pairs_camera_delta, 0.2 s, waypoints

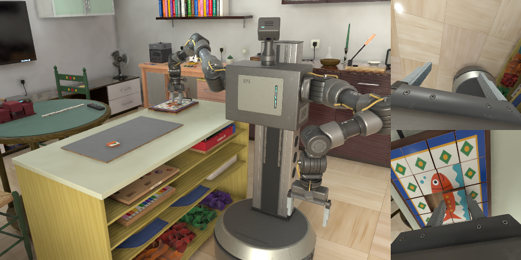R -126 -193 2245, 3 94 34, 85 16 -50, 49. L 385 300 1152, 3 94 35, -83 -17 54, 110. Base. Camera 1375, -3 -94 -34

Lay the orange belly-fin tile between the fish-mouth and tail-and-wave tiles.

R: position x=+0 y=+3 z=+1 rotation rx=+0.2 ry=-0.7 rz=-0.4 grip=-10 | L: position x=+0 y=+0 z=+0 | base forward=+0 left=+0 turn_left=+0.0
